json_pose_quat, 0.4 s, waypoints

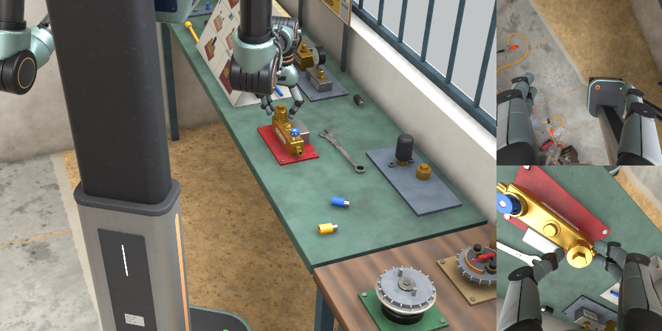R 412 -220 72, 0 0 -100, 29 96 0, 43, tips 0 -31 145, 12 29 147, -12 29 146. L 332 269 195, 25 8 -97, -1 -100 -8, 126, tips 0 75 145, 12 -74 147, -12 -74 147. Base. Camera -1138 -524 1043, 78 20 -59, 24 -97 -1
{"right": {"position": [0.412, -0.220, 0.072], "rotation": [0.002, -0.146, -0.989, -0.002], "gripper": 0.043, "thumb": [0.000, -0.031, 0.145], "index": [0.012, 0.029, 0.147], "middle": [-0.012, 0.029, 0.146]}, "left": {"position": [0.332, 0.269, 0.195], "rotation": [0.040, -0.992, 0.011, -0.123], "gripper": 0.126, "thumb": [0.000, 0.075, 0.145], "index": [0.012, -0.074, 0.147], "middle": [-0.012, -0.074, 0.147]}, "base": [0.000, 0.000, 0.000]}

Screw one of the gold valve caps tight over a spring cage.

{"right": {"position": [0.411, -0.220, 0.073], "rotation": [0.000, 0.293, -0.956, -0.004], "gripper": 0.035, "thumb": [0.000, -0.027, 0.145], "index": [0.012, 0.025, 0.147], "middle": [-0.012, 0.023, 0.146]}, "left": {"position": [0.332, 0.270, 0.195]}, "base": [0.000, 0.000, 0.001]}
